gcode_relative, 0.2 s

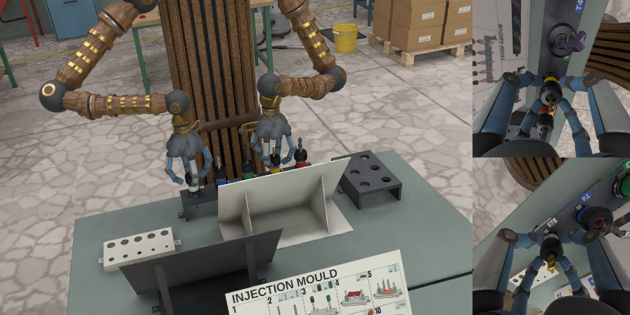R 417 -200 981, 0 0 -100, 99 13 0, 57, tips 0 -38 178, 38 0 179, 0 38 179, -38 0 179. L 414 100 982, -1 -1 -100, -57 -82 1, 55, tips 0 36 179, 38 0 179, 0 -38 178, -37 0 179. Base. Camera 1786 -268 1884, -84 14 -53, 23 97 -10

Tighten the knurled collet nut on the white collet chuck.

T1 G91 G1 X-0.8 Y-0.1 Z-0.1 A-0.3 B-0.3 C23.9 S57.4
T2 G91 G1 X0.5 Y0.1 Z-0.4 A0.0 B0.0 C0.6 S45.5
T2 M100 (thumb) 0.0 -2.5 0.0
T2 M100 (index) -1.4 0.0 0.0
T2 M100 (middle) 0.0 -1.6 0.1
T2 M100 (ring) 2.1 0.0 0.1
